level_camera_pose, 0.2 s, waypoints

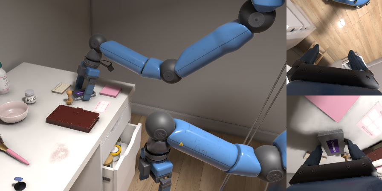R -218 681 1136, -29 94 -18, 52 0 -85, 82. L 70 683 625, 0 100 0, 48 0 -88, 94. Camera 700, 3 51 86, 100 -6 0
R445670534471594482552500415082 L518671406500600500548500412094

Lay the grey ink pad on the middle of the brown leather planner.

R446670534471594483552500414060
